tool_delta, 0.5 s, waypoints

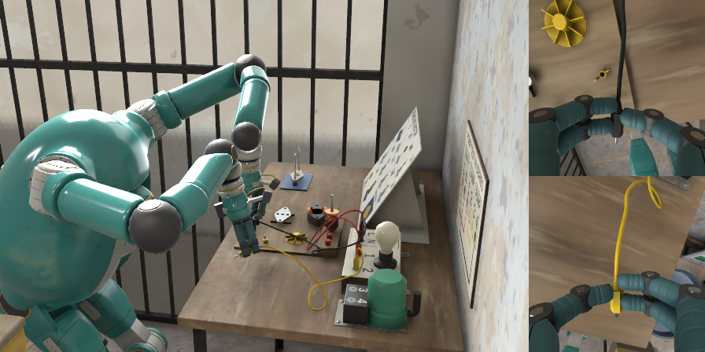R -39 674 1237, 26 96 -10, 17 -14 -98, 4, tips 0 -12 130, 12 8 130, -12 11 131. L -40 701 1456, 4 100 2, -47 4 -88, 4, tips 0 12 130, 12 -8 131, -12 -10 131. Base. Camera 778, 0 37 93, 100 1 0

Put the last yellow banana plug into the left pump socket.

R524530459502548447496t500514490i500489494m500487492 L500500500500500500496t500485489i500512493m500514492 B500500500
